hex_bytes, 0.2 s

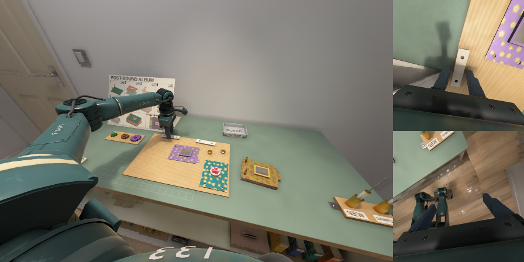R 459 203 -29, 0 100 0, 87 0 -49, 110. L -141 425 558, 0 100 0, -17 0 -99, 40. Base. Head 29 36. Camera 455, 0 59 81, 100 0 0

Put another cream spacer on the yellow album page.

8008008008008008000007FF7FF851800800800A38800800800800800
